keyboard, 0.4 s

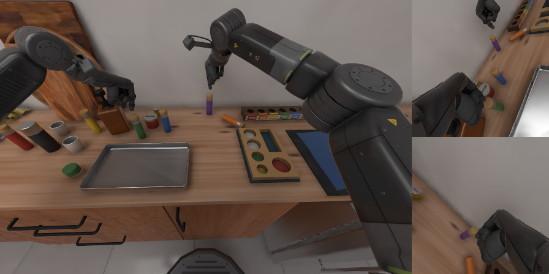R 21 250 543, 0 100 -1, -21 1 98, 0, tips 21 44 80, 17 48 125, 6 44 74, -10 40 66, -22 39 60. L -264 267 411, 0 100 0, -50 0 -87, 0, tips 21 -45 80, 17 -48 124, 6 -44 75, -10 -40 66, -22 -39 60. Base. Head 0 37. Camera 411, 0 71 71, 100 0 0

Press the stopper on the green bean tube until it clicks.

L> a2 f6 w1
